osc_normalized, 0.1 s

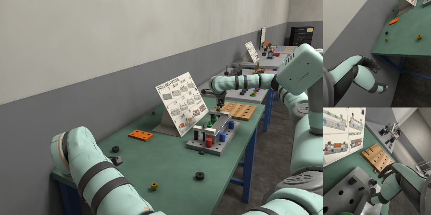R 512 -519 108, 0 0 -100, -1 -100 0, 20, tips 14 17 91, 14 63 91, 5 37 57. L 571 397 193, 0 0 -100, -86 50 0, 40, tips 13 -13 105, 20 -66 105, 6 -66 105. Base. Camera 149 703 589, 49 -80 -34, -86 -51 -4

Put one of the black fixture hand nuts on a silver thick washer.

[-0.001, -0.001, 0.037, 0.000, 0.000, 0.000, 0.40, -0.004, -0.003, -0.007, 0.000, 0.000, 0.000, 0.000, -0.001, 0.007, 0.000, 0.000, 0.000, 0.000, 0.000, 0.000, 0.00, 0.000, 0.000, 0.000, 0.000, 0.000, 0.000, 0.000, 0.000, 0.000, 0.000, 0.000, 0.000]
